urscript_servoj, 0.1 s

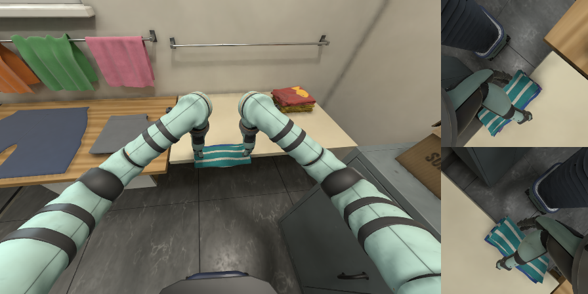R joints 68 32 -34 94 102 -139 -77, 606 -125 858, 77 2 -64, -64 -3 -77, 81, tips 12 4 106, 19 100 99, 4 101 103. L joints 74 22 -38 87 99 -139 -68, 603 54 859, 76 1 -64, 64 2 76, 81, tips 13 -6 105, 19 -98 100, 3 -100 103. Torso joints 156. Base. Head -3 34. Camera 211 -5 1264, 66 -4 -75, -5 -100 1
servoj([1.1927, 0.5536, -0.5890, 1.6430, 1.7769, -2.4280, -1.3362]) # right
rq_move(0) # right
set_thumb([0.012, 0.004, 0.106]) # right
set_index([0.019, 0.100, 0.099]) # right
set_middle([0.004, 0.101, 0.103]) # right
servoj([1.2937, 0.3921, -0.6652, 1.5221, 1.7263, -2.4180, -1.1940]) # left
rq_move(0) # left
set_thumb([0.013, -0.006, 0.105]) # left
set_index([0.019, -0.098, 0.100]) # left
set_middle([0.003, -0.100, 0.103]) # left
set_torso([0.156])
set_base([0.000, 0.000, 0.0000])
set_head([-0.0504, 0.6009])

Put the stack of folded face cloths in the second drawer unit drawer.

servoj([1.0859, 0.5739, -0.5697, 1.8144, 1.6361, -2.3765, -1.3492]) # right
set_thumb([0.012, -0.010, 0.104]) # right
set_index([0.018, 0.090, 0.104]) # right
set_middle([0.004, 0.091, 0.106]) # right
servoj([1.2321, 0.4113, -0.7235, 1.6880, 1.6243, -2.4081, -1.0935]) # left
rq_move(1) # left
set_thumb([0.013, 0.009, 0.103]) # left
set_index([0.018, -0.090, 0.104]) # left
set_middle([0.003, -0.091, 0.105]) # left
set_base([0.000, 0.000, -0.0001])
set_head([-0.0515, 0.5983])
